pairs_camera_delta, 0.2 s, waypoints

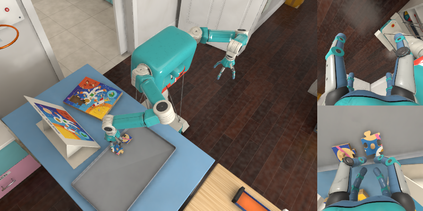R -263 211 1315, -5 56 82, -100 -8 -1, 27, tips 0 -20 123, 20 0 123, 0 20 123, -20 0 123. L 435 -224 1488, -5 57 82, -65 60 -46, 126, tips 0 73 123, 73 0 123, 0 -73 123, -73 0 123. Base. Camera 1277, 5 -57 -82

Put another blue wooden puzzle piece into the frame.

R: position x=+12 y=+20 z=-10 rotation rx=-0.2 ry=+0.0 rz=-0.4 grip=+1 thumb thumb_x=+0 thumb_y=+0 thumb_z=+0 index index_x=+0 index_y=+0 index_z=+0 middle middle_x=+0 middle_y=+1 middle_z=+0 ring ring_x=-1 ring_y=+0 ring_z=+0 | L: position x=+0 y=+0 z=+0
